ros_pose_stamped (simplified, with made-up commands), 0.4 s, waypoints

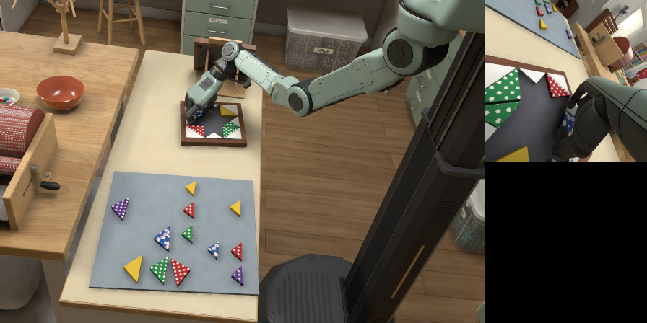R 585 -373 26, 16 -14 -98, 65 76 0, 27, tips 22 24 129, 22 88 131, 8 53 85, -13 48 75. Base. Camera 514 1056 1169, -6 -73 -68, -99 -4 13
pose: {position: {x: 0.5848, y: -0.3726, z: 0.0265}, orientation: {x: 0.342, y: 0.934, z: -0.036, w: 0.100}}
gripper: {position: 0.0272}
thumb: {thumb_x: 0.0220, thumb_y: 0.0241, thumb_z: 0.1290}
index: {index_x: 0.0224, index_y: 0.0883, index_z: 0.1309}
middle: {middle_x: 0.0081, middle_y: 0.0526, middle_z: 0.0850}
ring: {ring_x: -0.0130, ring_y: 0.0485, ring_z: 0.0752}
base: {forward: 0.0000, left: 0.0000, turn_left: 0.000}

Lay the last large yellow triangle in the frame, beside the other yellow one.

pose: {position: {x: 0.5848, y: -0.3728, z: 0.0308}, orientation: {x: 0.342, y: 0.934, z: -0.036, w: 0.100}}
gripper: {position: 0.0276}
thumb: {thumb_x: 0.0221, thumb_y: 0.0238, thumb_z: 0.1290}
index: {index_x: 0.0224, index_y: 0.0887, index_z: 0.1309}
middle: {middle_x: 0.0081, middle_y: 0.0527, middle_z: 0.0870}
ring: {ring_x: -0.0131, ring_y: 0.0484, ring_z: 0.0772}
base: {forward: 0.0001, left: 0.0000, turn_left: 0.000}
